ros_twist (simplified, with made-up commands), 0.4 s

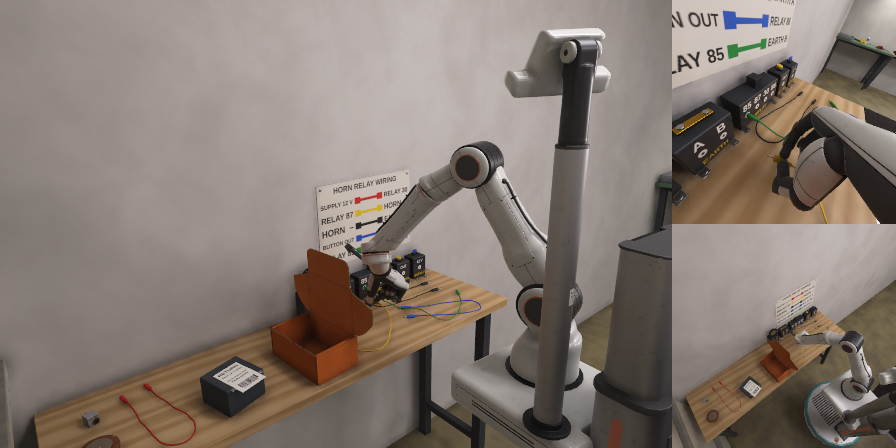R 654 68 44, 31 15 -94, 24 -97 -7, 0, tips 25 53 154, 28 78 157, 9 64 89, -14 60 80, -31 60 73. Base. Camera -528 894 761, 83 -48 -28, -51 -86 -5

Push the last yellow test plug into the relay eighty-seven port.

twist: {linear: {x: 0.084, y: -0.161, z: 0.025}, angular: {x: 0.43, y: 0.15, z: -0.25}}
gripper: {position: 0.000}
thumb: {thumb_x: 0.004, thumb_y: 0.019, thumb_z: -0.014}
index: {index_x: 0.003, index_y: -0.020, index_z: -0.014}
middle: {middle_x: 0.000, middle_y: 0.000, middle_z: 0.000}
ring: {ring_x: 0.001, ring_y: 0.004, ring_z: -0.002}
little: {little_x: 0.000, little_y: 0.000, little_z: 0.000}
cmd_vel: {linear: {x: 0.000, y: 0.000}, angular: {z: 0.000}}
